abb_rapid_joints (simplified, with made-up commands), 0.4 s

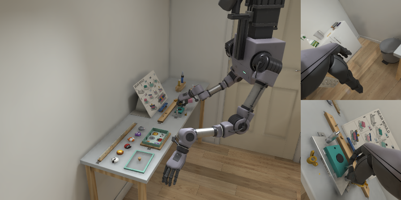R joints -30 29 93 -25 -25 44, 332 -491 42, 13 -33 -93, 98 -9 17, 0, tips 15 36 108, 21 51 110, 5 45 63, -12 43 55, -28 40 51. L joints 22 10 69 -15 -62 44, 590 425 118, 2 0 -100, -74 -67 -1, 96, tips 15 12 123, 26 -105 124, 5 -106 125, -16 -106 122, -40 -102 103. Torso joints 648. Base. Camera 813 1446 1048, -10 -90 -43, -99 12 -2
T_ROB_R: MoveAbsJ [-30.1,28.6,93.0,-25.1,-24.8,43.7], v10, fine, tool0;
T_ROB_R: g_MoveTo 0.0;
T_ROB_R: Set_thumb [14.7,36.5,108.1];
T_ROB_R: Set_index [21.2,51.3,109.5];
T_ROB_R: Set_middle [5.0,44.7,62.8];
T_ROB_R: Set_ring [-11.8,42.8,55.3];
T_ROB_R: Set_little [-27.7,40.0,50.9];
T_ROB_L: MoveAbsJ [22.1,10.3,68.9,-15.2,-62.2,44.4], v10, fine, tool0;
T_ROB_L: g_MoveTo 96.0;
T_ROB_L: Set_thumb [15.0,12.0,123.1];
T_ROB_L: Set_index [25.9,-105.4,124.4];
T_ROB_L: Set_middle [5.0,-106.2,125.3];
T_ROB_L: Set_ring [-16.1,-106.3,121.7];
T_ROB_L: Set_little [-39.7,-102.0,103.2];
Set_torso [647.6];
Set_base [0.0,0.0,0.0];

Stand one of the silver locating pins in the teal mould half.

T_ROB_R: MoveAbsJ [-29.8,28.4,92.4,-25.1,-24.6,43.5], v10, fine, tool0;
T_ROB_R: g_MoveTo 0.4;
T_ROB_R: Set_thumb [17.7,41.5,106.1];
T_ROB_R: Set_index [21.2,46.3,106.5];
T_ROB_R: Set_middle [5.0,44.7,62.7];
T_ROB_R: Set_ring [-11.7,42.9,55.3];
T_ROB_R: Set_little [-27.5,40.1,50.8];
